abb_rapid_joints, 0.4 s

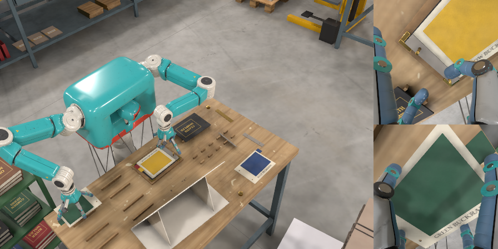R joints 50 117 -67 131 97 -63 -148, 277 -476 64, 1 -1 -100, -100 6 -1, 124, tips 0 -69 124, 85 0 117, 0 69 124, -85 0 117. L joints 82 31 -68 115 -94 95 7, 339 47 79, 0 1 -100, -3 -100 -1, 35, tips 0 25 111, 90 0 114, 0 -24 111, -92 0 112. Torso joints 426. Base. Camera 1313 -795 1494, -50 50 -71, 74 67 -4
T_ROB_R: MoveAbsJ [49.8,116.7,-67.2,131.2,97.2,-62.6,-147.7], vmax, fine, tool0;
T_ROB_R: g_MoveTo 123.7;
T_ROB_R: Set_thumb [0.0,-68.5,124.0];
T_ROB_R: Set_index [84.8,0.0,117.2];
T_ROB_R: Set_middle [0.0,68.6,124.3];
T_ROB_R: Set_ring [-84.5,0.0,117.5];
T_ROB_L: MoveAbsJ [81.9,31.0,-68.5,114.7,-93.6,94.8,7.0], vmax, fine, tool0;
T_ROB_L: g_MoveTo 35.3;
T_ROB_L: Set_thumb [0.0,24.5,110.9];
T_ROB_L: Set_index [90.2,0.0,113.8];
T_ROB_L: Set_middle [0.0,-24.2,110.7];
T_ROB_L: Set_ring [-92.4,0.0,111.9];
Set_torso [425.6];
Set_base [0.0,0.0,0.0];

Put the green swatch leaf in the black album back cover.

T_ROB_R: MoveAbsJ [50.2,115.4,-66.3,132.2,96.5,-63.7,-145.1], vmax, fine, tool0;
T_ROB_R: g_MoveTo 51.6;
T_ROB_R: Set_thumb [0.0,-40.1,127.1];
T_ROB_R: Set_index [79.0,0.0,120.4];
T_ROB_R: Set_middle [0.0,26.2,126.6];
T_ROB_R: Set_ring [-76.8,0.0,121.2];
T_ROB_L: MoveAbsJ [81.3,32.7,-68.3,116.1,-93.6,94.7,7.0], vmax, fine, tool0;
T_ROB_L: g_MoveTo 31.4;
T_ROB_L: Set_thumb [0.0,22.5,109.9];
T_ROB_L: Set_index [94.9,0.0,109.6];
T_ROB_L: Set_middle [0.0,-20.2,109.7];
T_ROB_L: Set_ring [-95.3,0.0,109.7];
